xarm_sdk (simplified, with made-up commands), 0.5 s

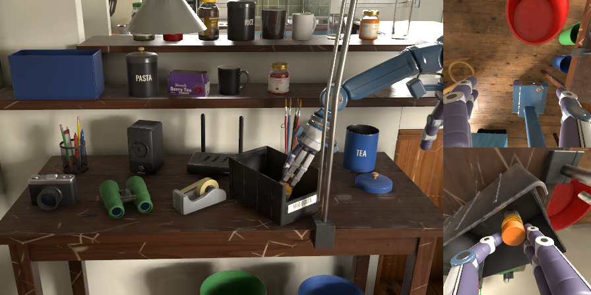R 813 -256 110, 46 12 -88, -7 99 9, 29, tips 0 -31 147, 12 19 157, -12 11 156. L 662 225 360, 0 0 -100, 0 -100 0, 126, tips 0 75 145, 12 -74 147, -12 -74 147. Camera 1039 875 642, -3 -93 -37, -100 3 0
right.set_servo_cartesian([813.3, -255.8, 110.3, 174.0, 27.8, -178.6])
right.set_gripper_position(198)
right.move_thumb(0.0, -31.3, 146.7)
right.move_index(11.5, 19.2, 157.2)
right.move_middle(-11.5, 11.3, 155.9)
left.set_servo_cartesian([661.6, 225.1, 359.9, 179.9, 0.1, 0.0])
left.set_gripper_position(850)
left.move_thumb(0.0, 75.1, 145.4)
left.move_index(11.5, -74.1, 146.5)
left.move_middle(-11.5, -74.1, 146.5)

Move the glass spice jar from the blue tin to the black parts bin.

right.set_servo_cartesian([813.1, -255.9, 109.6, 174.0, 27.9, -178.6])
right.set_gripper_position(290)
right.move_thumb(0.0, -38.3, 144.7)
right.move_index(11.5, 26.5, 157.1)
right.move_middle(-11.5, 18.7, 155.7)
left.set_servo_cartesian([661.4, 225.1, 359.6, 179.9, 0.2, 0.0])
